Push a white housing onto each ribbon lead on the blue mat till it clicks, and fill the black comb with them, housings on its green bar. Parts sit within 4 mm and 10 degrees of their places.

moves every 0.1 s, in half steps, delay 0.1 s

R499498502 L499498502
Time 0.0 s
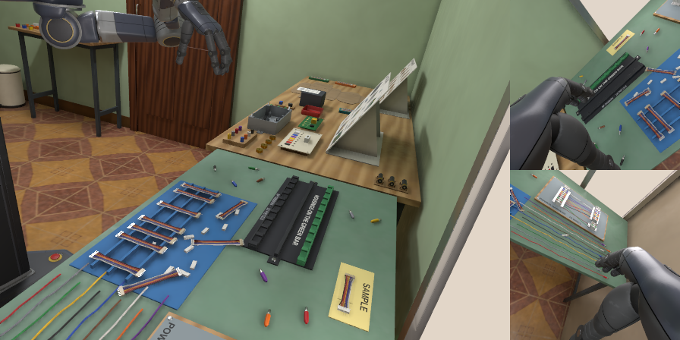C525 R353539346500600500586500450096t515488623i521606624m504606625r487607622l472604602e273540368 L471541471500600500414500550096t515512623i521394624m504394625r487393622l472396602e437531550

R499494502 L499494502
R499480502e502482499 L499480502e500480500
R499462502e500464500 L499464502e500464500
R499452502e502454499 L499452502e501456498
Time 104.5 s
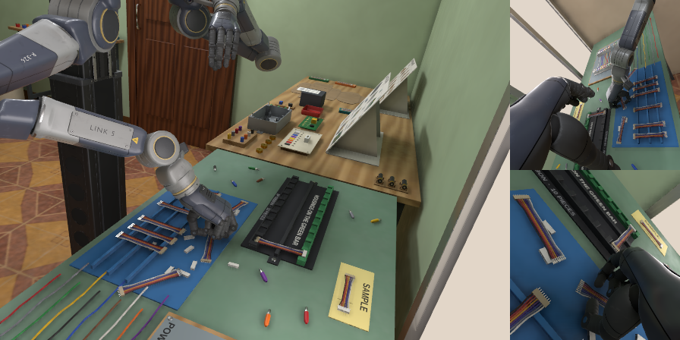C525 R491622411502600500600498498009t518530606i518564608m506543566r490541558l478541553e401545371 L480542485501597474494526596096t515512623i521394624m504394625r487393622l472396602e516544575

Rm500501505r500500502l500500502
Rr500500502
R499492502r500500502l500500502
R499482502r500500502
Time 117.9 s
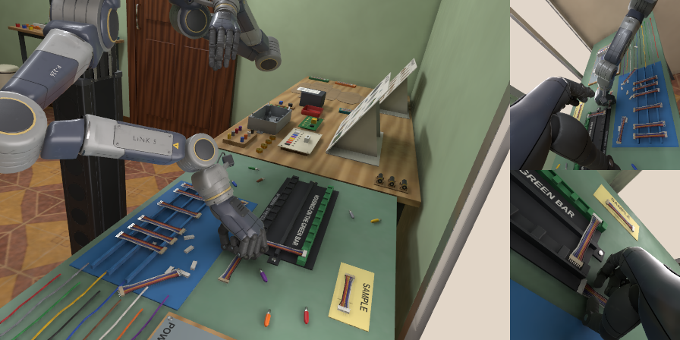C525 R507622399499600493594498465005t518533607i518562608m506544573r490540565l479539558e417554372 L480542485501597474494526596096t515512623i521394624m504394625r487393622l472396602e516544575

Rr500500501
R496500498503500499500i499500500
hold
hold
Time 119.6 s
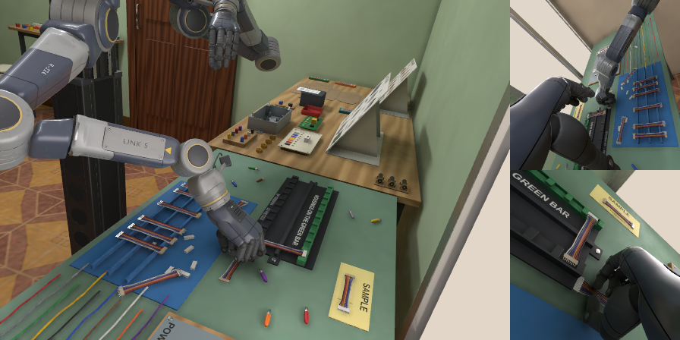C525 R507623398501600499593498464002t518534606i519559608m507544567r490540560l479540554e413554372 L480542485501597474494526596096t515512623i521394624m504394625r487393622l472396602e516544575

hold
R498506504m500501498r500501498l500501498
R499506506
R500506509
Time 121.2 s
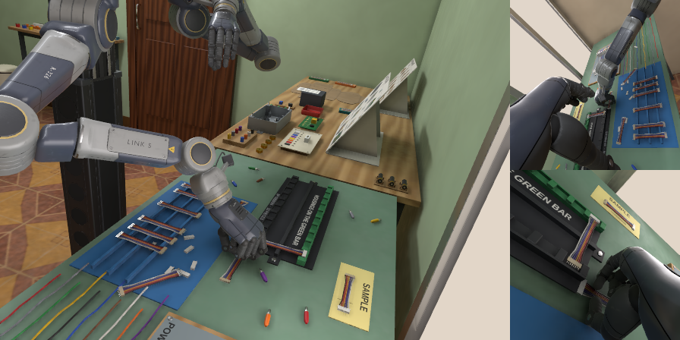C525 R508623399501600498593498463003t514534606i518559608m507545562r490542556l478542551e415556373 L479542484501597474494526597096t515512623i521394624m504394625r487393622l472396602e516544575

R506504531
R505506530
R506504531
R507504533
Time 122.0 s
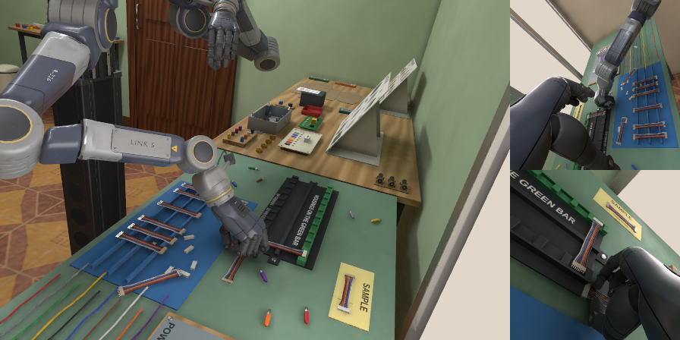C525 R509622401501600498593498463004t512534607i518559608m507545562r490542556l478542551e416557374 L479542484501597475495526597096t515512623i521394624m504394625r487393622l472396602e516544575

R509504539
R508504540
hold
hold
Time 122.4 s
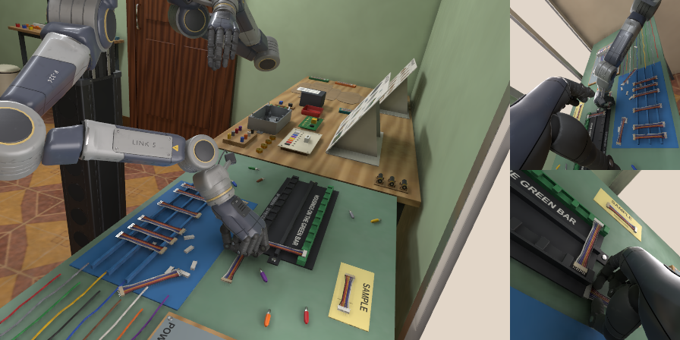C525 R509622402501600497593498463004t511534607i518559608m507545562r490542556l478542551e417557374 L479542484501597475495526597096t515512623i521394624m504394625r487393622l472396602e516545575

R506502535
R505500530
R503500524
R502500522
R500500516
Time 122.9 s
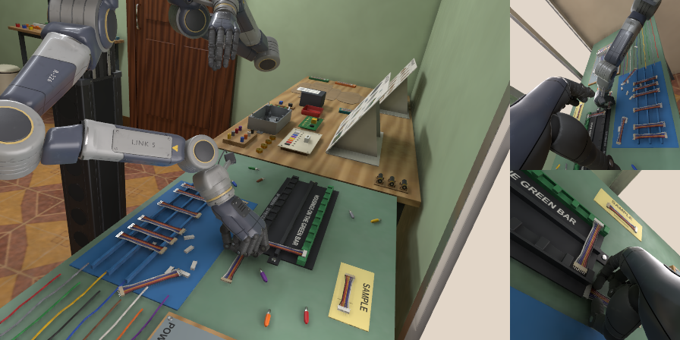C525 R509622401501600498593498463004t511534607i518559608m507545562r490542556l478542551e416557374 L479542484501597474494526597096t515512623i521394624m504394625r487393622l472396602e515545575

R499500511
R498500508
R496500503
R496500500
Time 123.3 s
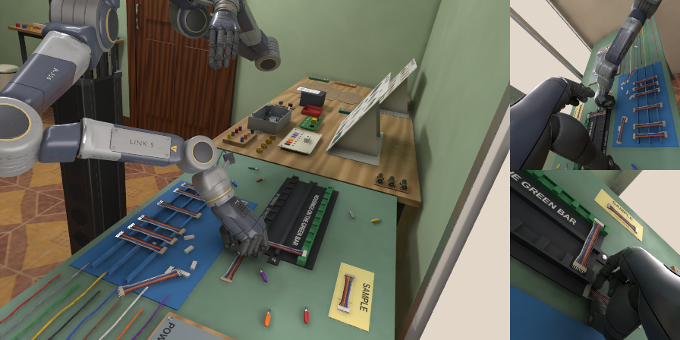C525 R509622401501600499593498464004t512534607i519559608m507545562r490542556l478542551e415556374 L480542485501597474494526596096t515512623i521394624m504394625r487393622l472396602e516544575

hold
hold
hold
Rt506516490i502485490r500501500
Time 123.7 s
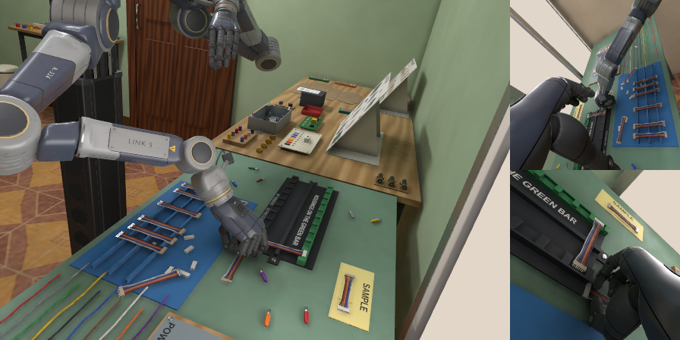C525 R508622401501600499594498465004t512534607i519559608m507545562r490542556l478542551e414556374 L480542485501597474494526596096t515512623i521394624m504394625r487393622l472396602e516544575

Rt502506497i501494497
R498500499t499499500i499501500r500499500
Rt500497500i499502500r500499500
Ri499503500
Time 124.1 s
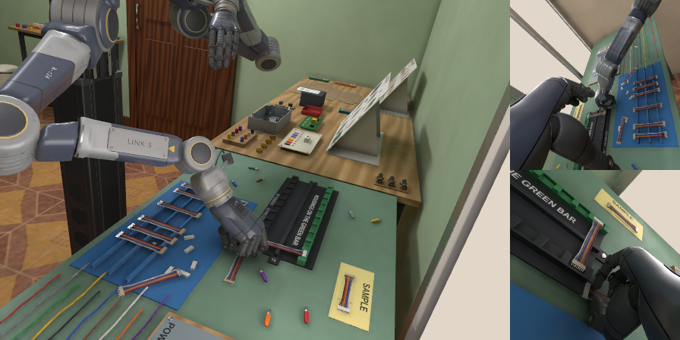C525 R508622401501600499594498465004t512533607i519559608m507545562r490542556l478542551e414556373 L480542485501597474494526596096t515512623i521394624m504394625r487393622l472396602e516544575

Ri499503500m500499502r500500501l500499501
hold
R498498499r500500501
R496498498
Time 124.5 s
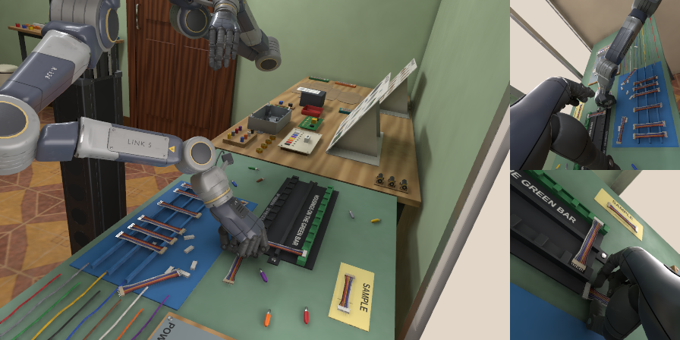C525 R508622401501600499594498465007t512531607i518562608m507544564r490542557l478541552e414556373 L480542485501597474494526596096t515512623i521394624m504394625r487393622l472396602e516544575

R495500493t502500500m500500502r500500502l501500502
R494500490t503501500m500499506r500498503l501499504
R495498493t504501500m500500506r500499506l501499503
Rm500500505
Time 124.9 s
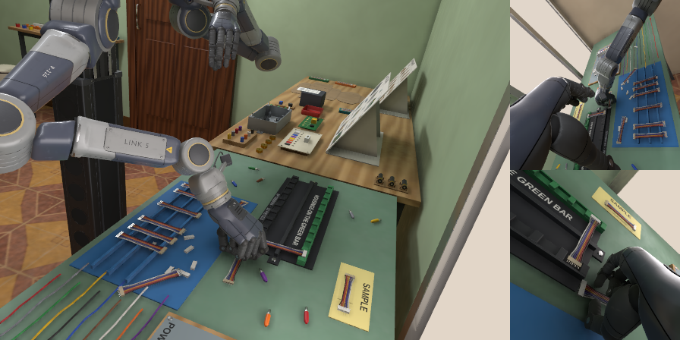C525 R507622399501600499594498465007t514531607i518562608m507544568r490540560l478540555e413555373 L480542485501597474494526596096t515512623i521394624m504394625r487393622l472396602e516544575

Rm500500504l500500502
R499500502t501500500r500500502
Rm500500502r500500502
Rr500500502l500500502
Rm500500501
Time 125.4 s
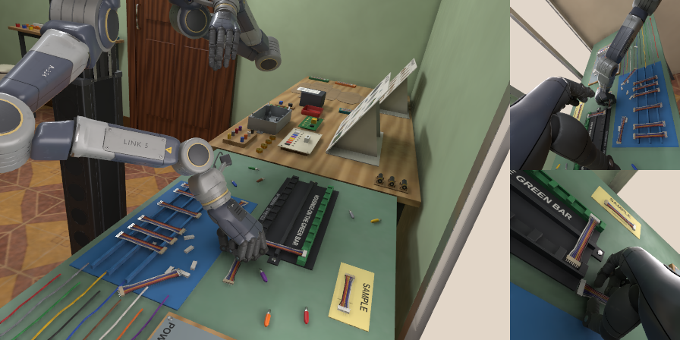C525 R507622399501600499594498465006t517532607i518562608m507544573r490540565l478540557e413555373 L480542485501597474494526596096t515512623i521394624m504394625r487393622l472396602e516544575

R499500502
Rl501500501
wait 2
Rt501501499i500499499
Rt501508496i501492496m500500499r500500499l500500499
Rt502516492i502485492m500500497r500500497l500500497
Rt502519489i503483490
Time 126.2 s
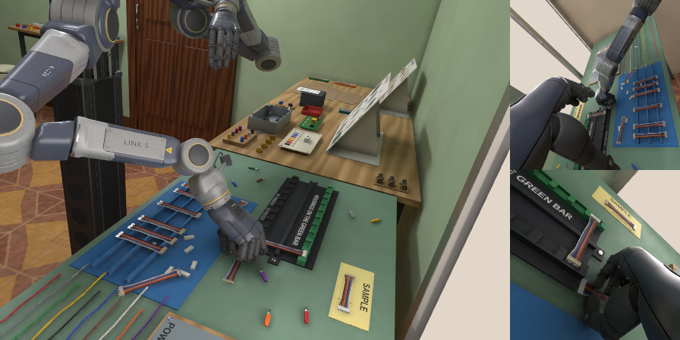C525 R507623399501600499594498465002t517534605i518560606m507544573r490540565l478540558e413555373 L480542485501597474494526596096t515512623i521394624m504394625r487393622l472396602e516544575

Rm500500497r500500497l501501498
Rt503519489i504483490m500500497r500500497l501501498
Ri503482489m500500497l501501498
Rm500500497r500500497l500500498
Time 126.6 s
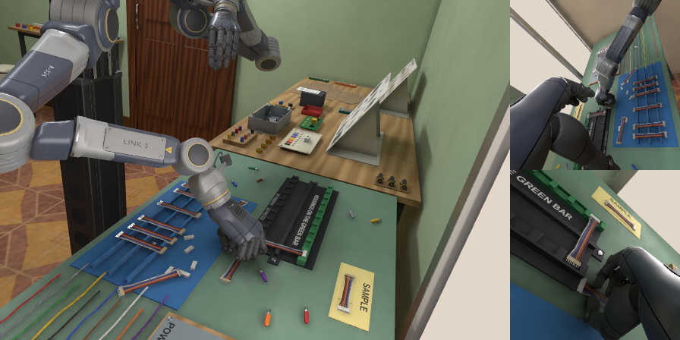C525 R507622399502600499594498465002t517535606i518560607m507544569r490540561l479541555e413555373 L480542485501597474494526596096t515512623i521394624m504394625r487393622l472396602e516544575

R498500499t502517490i503484490m500500497l500500498
R498498499t502516490m500500497r500501497l500500498
R498490499t502515491i502485491m500500497l500501498
R497480501t501514491i501486491r500501498
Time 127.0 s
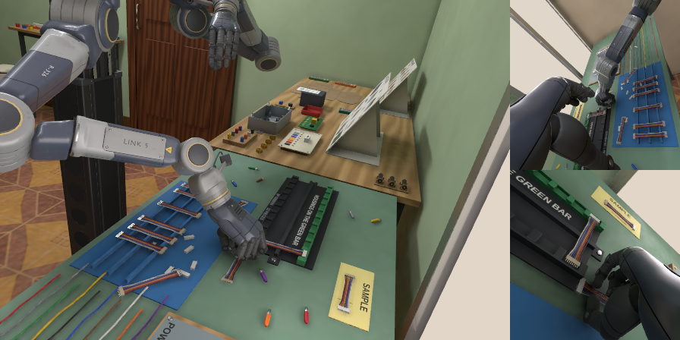C525 R507622399501600499594499465002t518535606i520560608m507544565r490541558l479541552e413555373 L480542485501597474494526596096t515512623i521394624m504394625r487393622l472396602e516544575

R499472502m500501498r500501498l500501499
R499468502t501513492i500487491
R501466503i499487492r500501499l500500499
R499464502t500494504i498506505m500499511r500498510l501497508e506478489
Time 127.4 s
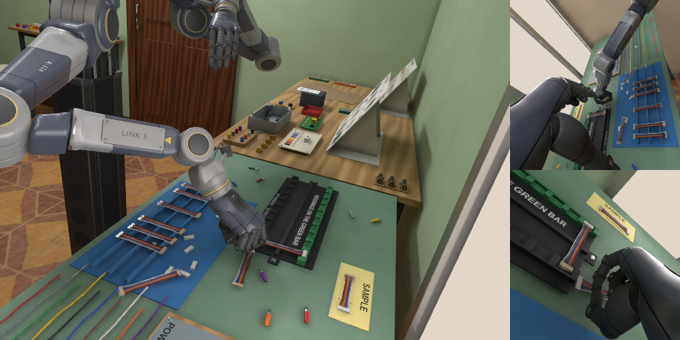C525 R507616399502600499594498465000t518542602i521553603m507545563r490542556l478542551e412552372 L480542485501597474494526596096t515512623i521394624m504394625r487393622l472396602e516544575

R505460503500510500500r500498510e518486492
R511466506500518500500
R507482504500512500500
R501494503i499500500
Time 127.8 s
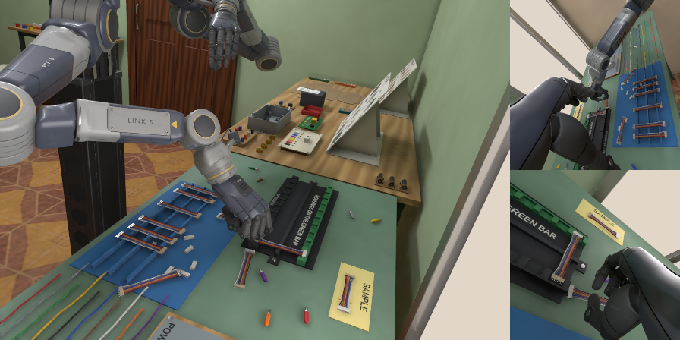C525 R509609399502600499591498458000t518536606i520558608m507543574r490540566l479539559e416550371 L480542485501597474494526596096t515512623i521394624m504394625r487393622l472396602e516544575

hold
Rt500495500i498505499
R497498501t500493501i499506499
R499496502i499505500
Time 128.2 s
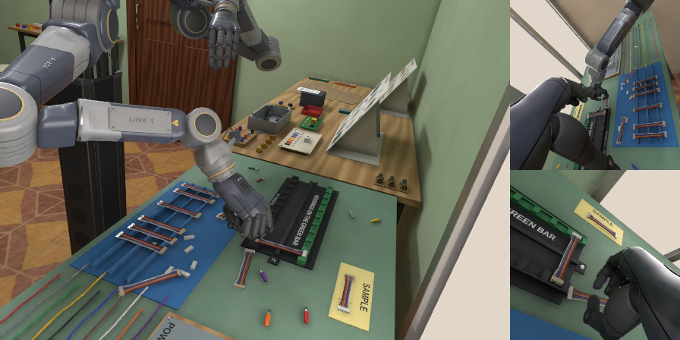C525 R509609399501600499590498457004t518533606i518561608m507544574r490540566l479539559e416550371 L480542485501597474494526596096t515512623i521394624m504394625r487393622l472396602e516544575

Rt500497500
hold
hold
R503532481500470500500t500501500
R506562463500446500500
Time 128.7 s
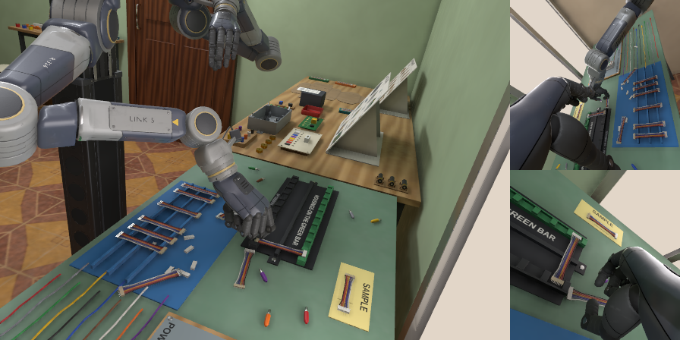C525 R509608399501600499590498457010t518529606i518564608m507544574r490540566l479539559e416550371 L480542485501597474494526596096t515512623i521394624m504394625r487393622l472396602e516544575

R504544468501460498500
hold
R498500499
hold
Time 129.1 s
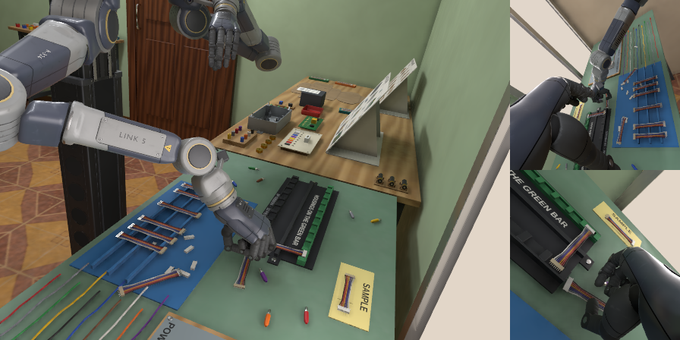C525 R510617394502600500598499483009t518530607i518564608m507544574r490540566l479539559e414544369 L480542484501597474494526596096t515512623i521394624m504394625r487393622l472396602e516544575

R498500504
R501510514498502499500
R506518523e516526508
R504520518500502500500e515518506
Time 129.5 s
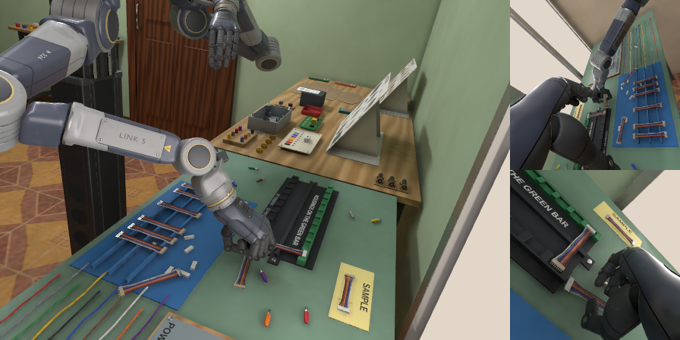C525 R510618395502600500598498482009t518530607i518564608m507544574r490540566l479539559e414546369 L480542485501597474494526596096t515512623i521394624m504394625r487393622l472396602e516544575

R501518507
R499512502
R499508502
hold
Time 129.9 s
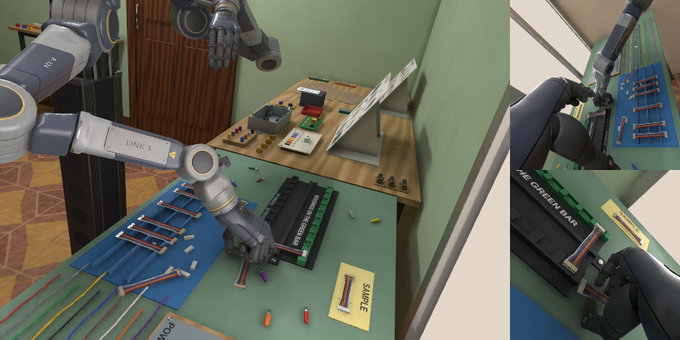C525 R511622397502600500598498481009t518530607i518564608m507544574r490540566l479539559e415549370 L480542485501597474494526596096t515512623i521394624m504394625r487393622l472396602e516544575

hold
R499500502
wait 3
Rt500505500i501495500
hold
Ri500495500
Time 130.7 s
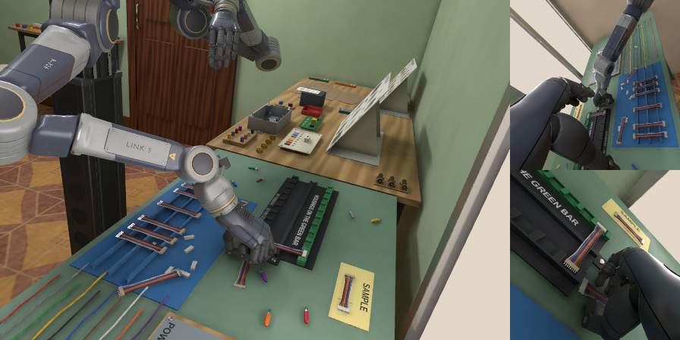C525 R511623397502600500598498481005t517532607i518562608m507544574r490540566l479539559e415550370 L480542485501597474494526596096t515512623i521394624m504394625r487393622l472396602e516544575

hold
Rt500500498i500497498
Rt501508494i502490494m500500497r500500497l500501498
Rt502516490i503484489l500500497
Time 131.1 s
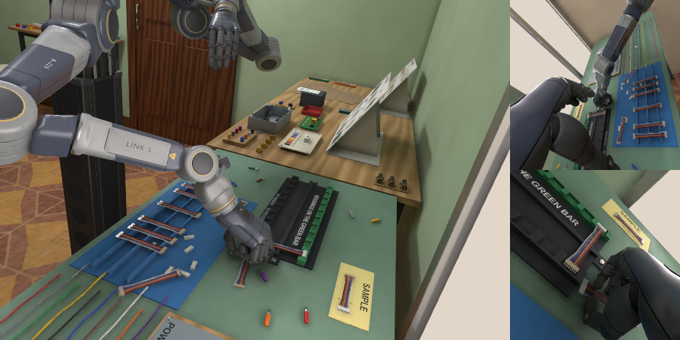C525 R511623397502600500598498481003t517533606i518559607m507544574r490540566l479539559e415550370 L480542485501597474494526596096t515512623i521394624m504394625r487393622l472396602e516544575

R497500501t502517490i503484490m500500497r500500497
Rt502518490i503483490m500500497r500500497l501500498
Rt501514493i501486493m500500497r500500497l501501498
R499498502t501510495i501489495m500500497r500500497l501501498
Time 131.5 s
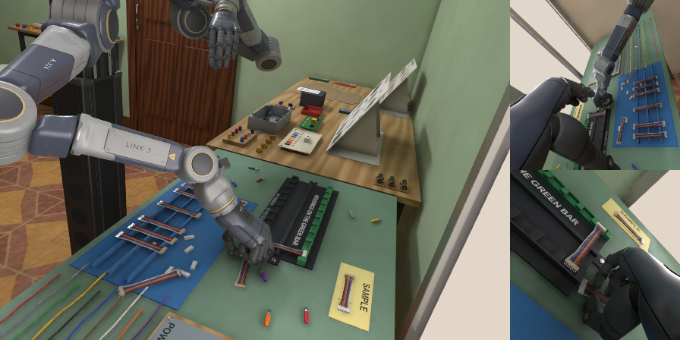C525 R511623397502600500598498481003t518534606i519559608m507544570r490540562l479539556e415550370 L480542485501597474494526596096t515512623i521394624m504394625r487393622l472396602e516544575

R500494500m500500497r500500497l500500498
R499488502t501509496i500491495m500500497l500500498
R499482502t500505498i500494497m500500497r500501497l500500498
R497484501t500504498i500495497m500500497l500501498
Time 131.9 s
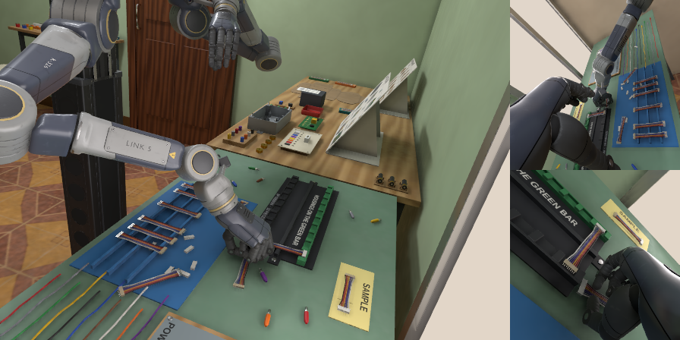C525 R511622397502600500598498481003t518533606i519558608m507544566r491540559l479540553e415549370 L480542485501597474494526596096t515512623i521394624m504394625r487393622l472396602e516544575

Rm500501498
Ri500496498r499501499l500501499
Rt500503498r499502500
Ri501497498m500500501
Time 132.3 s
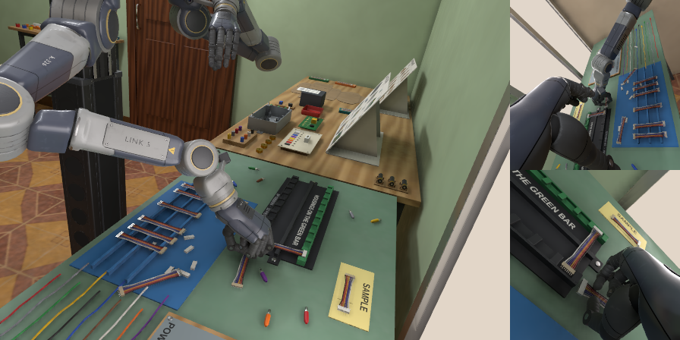C525 R511620397502600500598498481003t518533607i518558608m507544563r490541557l479541552e415548370 L480542485501597474494526596096t515512623i521394624m504394625r487393622l472396602e516544575

Rl500500501
R499492502
R499482502
R499470502i500496498
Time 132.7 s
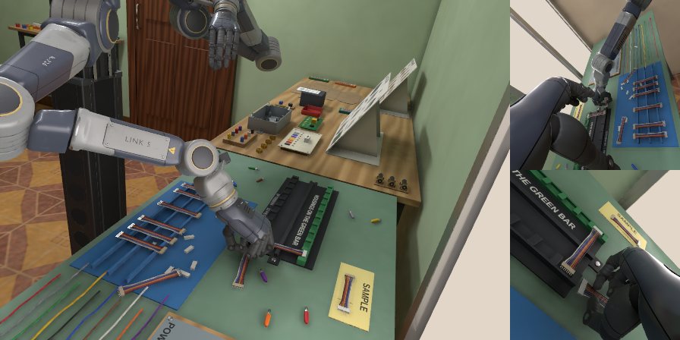C525 R511619397502600500598498481003t518533606i519558608m507544564r490543557l478541552e415548370 L480542485501597474494526596096t515512623i521394624m504394625r487393622l472396602e516544575

R499462502t500504498
R503456504500508500500t501504498m500500499r500500499l500500499
R511452506500522500500e523496499
R521450511500540500500e546512504
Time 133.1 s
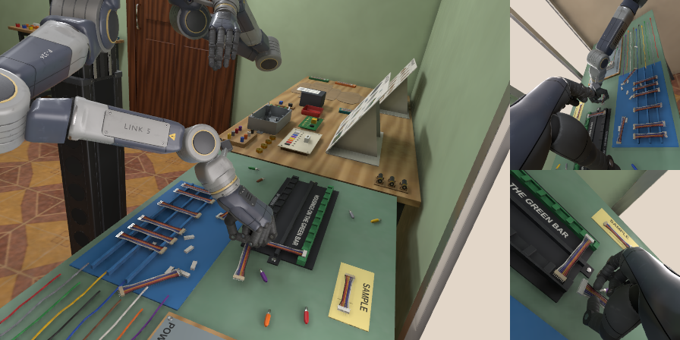C525 R512610398502600500597498477003t518533607i518558608m507545564r490543557l478541552e417545368 L480542485501597474494526596096t515512623i521394624m504394625r487393622l472396602e516544575

R532450517500558500500e578526512
R538464522500572500500t500505497i501495497e606534523
R540484523499578502500t500506497i501494497e621536537
R542496523499580502500t501507496i502493496e625534551
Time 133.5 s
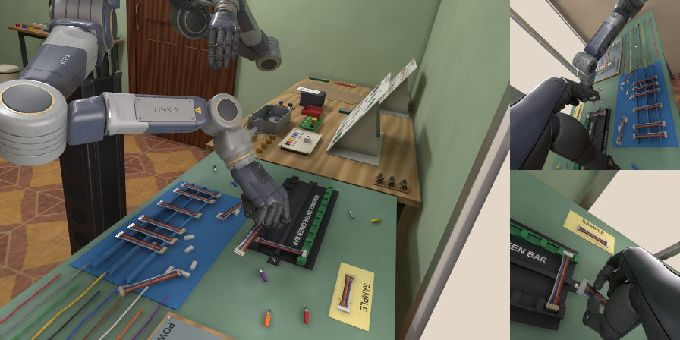C525 R518602401502600500581498442003t518533606i518558608m507544563r490542557l478541551e430549371 L480542485501597474494526596096t515512623i521394624m504394625r487393622l472396602e516544575

R542500523500580500500t501508496i502492496r500501499e621526562
R541500524498580499500t501509495i502491495e614518570
R540500523497580501500m500501499l500501500e606510577
R540504523499578502500t501510495i501490495e594504582
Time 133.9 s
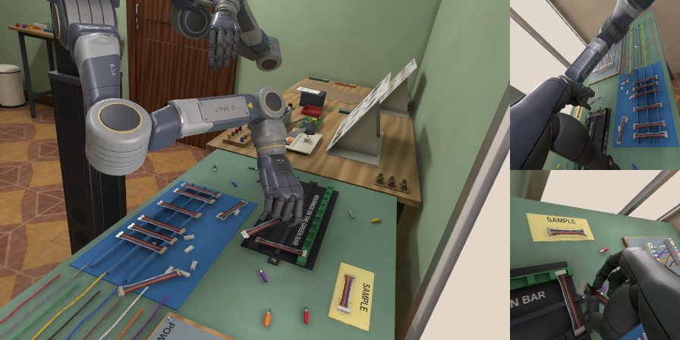C525 R529601406501600499526498403003t518533606i519558608m507545563r490543556l478541551e462555388 L480542485501597474494526596096t515512623i521394624m504394625r487393622l472396602e516544575

R539514521500576500500e582500585
R532524517498564499500l501500500e562498574
R523534512498548499500
R514534508500530500500t501509496i502491495
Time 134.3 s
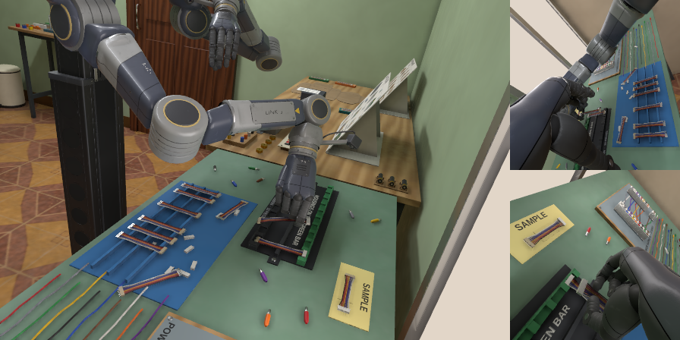C525 R536604410499600498478498402004t518533607i519558608m507545562r490543556l478542551e474555401 L480542485501597474494526596096t515512623i521394624m504394625r487393622l472396602e516544575

R504530502500514500500t501508496
R498528499t501506497i501493496
R498532499t500504498i499495497
R498530499t500503499i500496498m500499502r500499501l500499501
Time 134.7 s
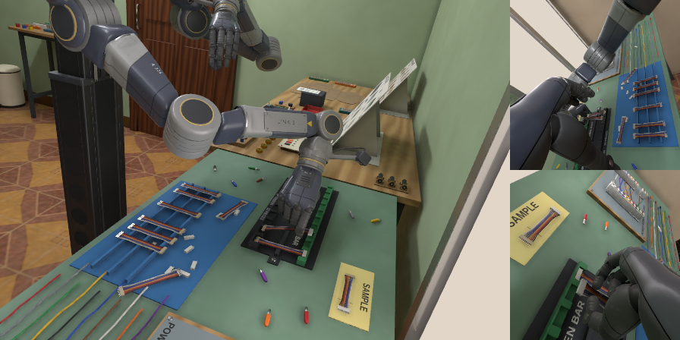C525 R538613411499600498464498407004t518533607i519558608m507545562r490543556l478542551e477558408 L480542485501597474494526596096t515512623i521394624m504394625r487393622l472396602e516544575

R498522499t500503498r500499502
R497514501m500499503l501499502
Rr500499502
hold
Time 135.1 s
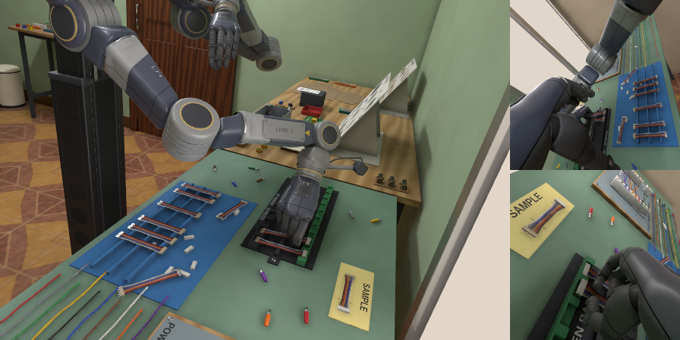C525 R538617411499600498465498406003t518533607i519558608m507544565r490542558l478541552e476559409 L480542485501597474494526596096t515512623i521394624m504394625r487393622l472396602e516544575

hold
hold
R498502499
R499504497
R498508499
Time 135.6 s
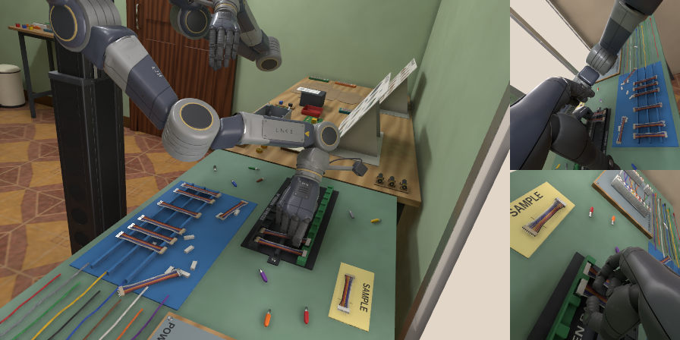C525 R538617411499600498465498406003t518533607i519558608m507544566r490542559l479541553e476559409 L480542485501597474494526596096t515512623i521394624m504394625r487393622l472396602e516544575

R497508501
R497504501
R498500499
hold
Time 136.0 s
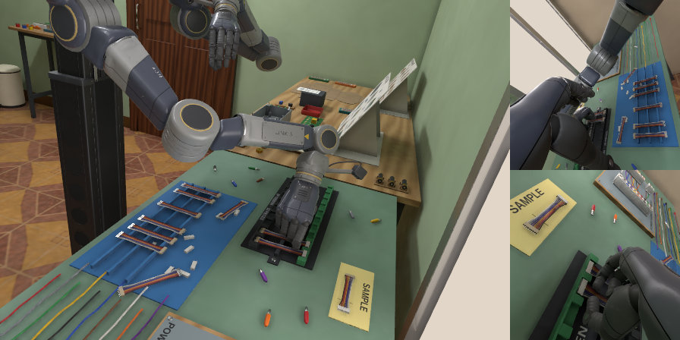C525 R538619411499600498465498406003t518533607i519558608m507544566r490542559l479541553e476560409 L480542485501597474494526596096t515512623i521394624m504394625r487393622l472396602e516544575

hold
hold
Rt500503499i500497499
Rt500501500i500499500
Rt500499500i500501500
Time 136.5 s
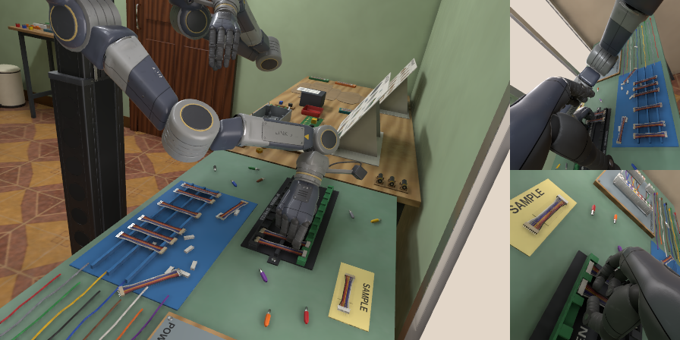C525 R538619411499600498465498406003t517533607i519558608m507544566r490542559l479541553e476560409 L480542485501597474494526596096t515512623i521394624m504394625r487393622l472396602e516544575

Rt500497500i500502499
Rt500496500i500504500
Ri499506500m500499504r500500502l500500502
Rm500500506l500499502
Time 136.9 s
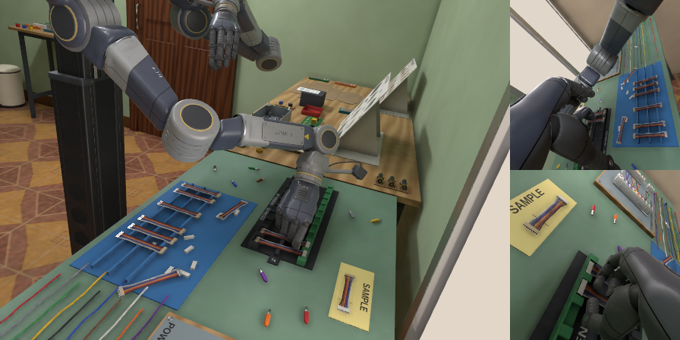C525 R538619411499600498465498406007t517531607i519560608m507544566r490542559l479541553e476559409 L480542485501597474494526596096t515512623i521394624m504394625r487393622l472396602e516544575

Rm500500506
Rm500500504r500500502l500500502
Rl500500502
R497494501m499500502r500500502
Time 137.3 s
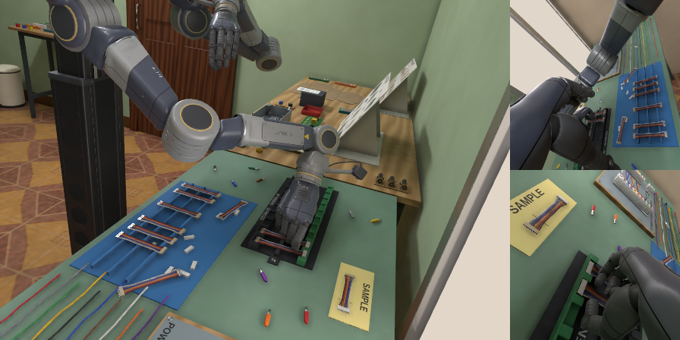C525 R538619411499600498465498406010t517529607i518565608m507544572r490542561l478540555e476559409 L480542485501597474494526596096t515512623i521394624m504394625r487393622l472396602e516544575

R497486501r500500502l500500502
R498478499m500500501r500500502
R498478499r500500502l500500502
R495482497501498498500
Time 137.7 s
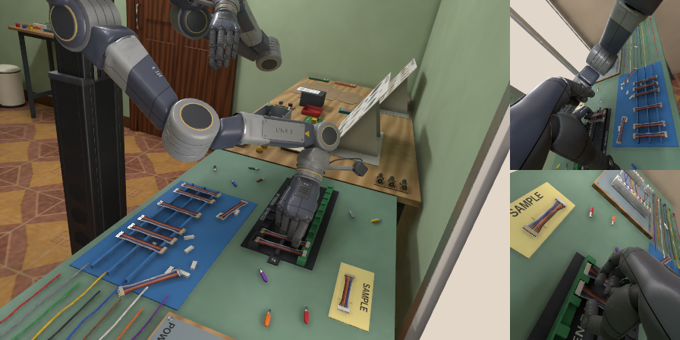C525 R538617411499600498465498406010t517529607i518565608m506543574r490542564l478540558e476559409 L480542485501597474494526596096t515512623i521394624m504394625r487393622l472396602e516544575

R481474492500486500500r500499501
R462468482500472500500r500499501l501499501e462502444
R441478471500458500500e433508421
R425494462500444500500e406516413
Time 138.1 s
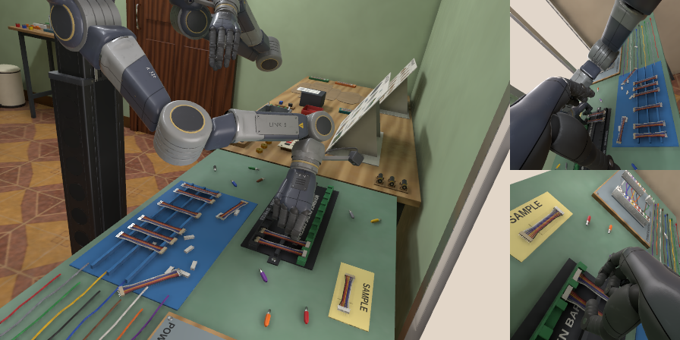C525 R535611409500600498475498403010t517529607i518565608m506543574r490541565l478540559e472559402 L480542485501597474494526596096t515512623i521394624m504394625r487393622l472396602e516544575

R415500459500436500500e384512411
R411498459502432501500e370500417
R412498457502432501500e357484424
R412498457500432500500e347466434
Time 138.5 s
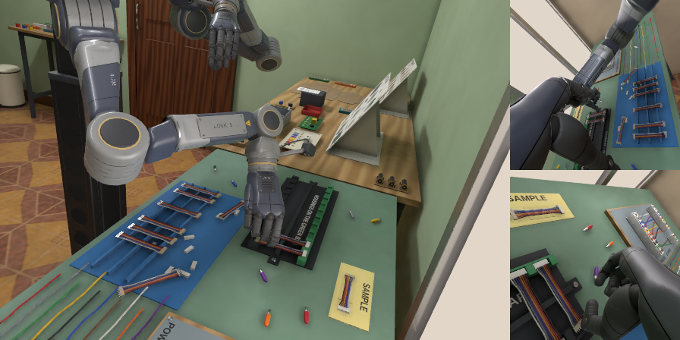C525 R517610400501600498521498402010t517529607i518565608m506543574r490540566l479539560e447561382 L480542485501597474494526596096t515512623i521394624m504394625r487393622l472396602e516544575

R410498456500432500500e337448449
R410498456500434500500e333430465
R413504460500436500500e343416484
R420512464500440500500e364410500
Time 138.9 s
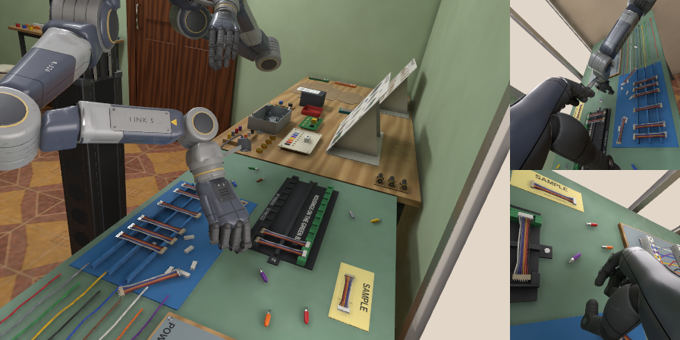C525 R496611389501600498572498430010t517529607i518565608m506543574r490540566l479539560e403545370 L479542485501597474494526596096t515512623i521394624m504394625r487393622l472396602e516544575

R436522471500452500500
R455530478503466499500
R477522488503482499500
R493506496500494500500
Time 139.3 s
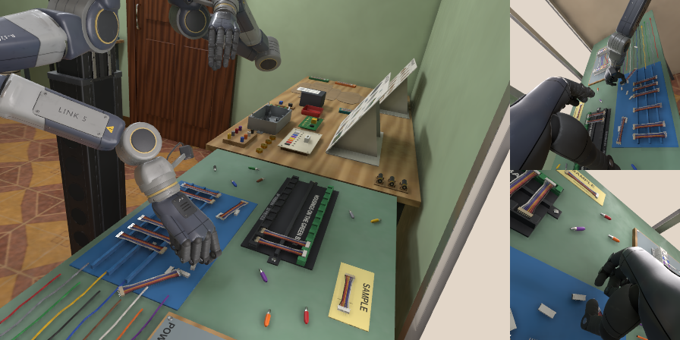C525 R484615384501600499589498455010t517529607i518565608m506543574r490540566l479539560e390535372 L479542485501597474494526596096t515512623i521394624m504394625r487393622l472396602e516544575

hold
hold
hold
hold
R501500503
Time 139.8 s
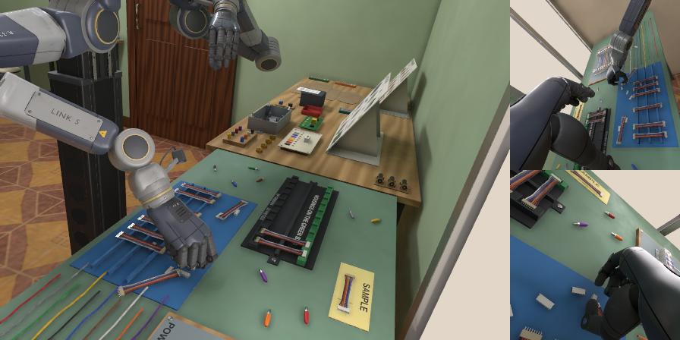C525 R483616383501600499591498458010t517529607i518565608m506543574r490540566l479539560e389534372 L480542485501597474494526596096t515512623i521394624m504394625r487393622l472396602e516544575

hold
hold
R499498502
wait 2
R506508514500502500500
